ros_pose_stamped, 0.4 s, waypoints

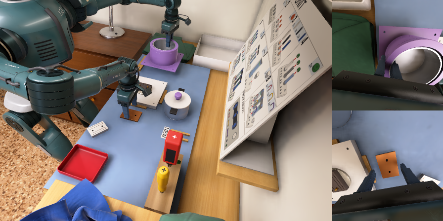R 392 -6 49, 1 1 -100, 1 -100 -1, 70. L 428 435 140, -1 1 -100, -19 -98 -1, 14. Base. Camera 662 -543 654, -15 68 -71, 96 28 7
right_pose: {position: {x: 0.3921, y: -0.0065, z: 0.0494}, orientation: {x: -1.000, y: -0.003, z: -0.004, w: 0.004}}
right_gripper: {position: 0.0696}
left_pose: {position: {x: 0.4276, y: 0.4350, z: 0.1398}, orientation: {x: -0.995, y: 0.097, z: 0.003, w: 0.003}}
left_gripper: {position: 0.0136}
base: {forward: 0.0000, left: 0.0000, turn_left: 0.000}

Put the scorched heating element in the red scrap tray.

right_pose: {position: {x: 0.3893, y: 0.1304, z: 0.1070}, orientation: {x: -1.000, y: -0.004, z: -0.004, w: 0.005}}
right_gripper: {position: 0.0701}
left_pose: {position: {x: 0.4274, y: 0.4345, z: 0.1408}, orientation: {x: -0.995, y: 0.097, z: 0.003, w: 0.000}}
left_gripper: {position: 0.0001}
base: {forward: 0.0000, left: -0.0001, turn_left: 0.000}
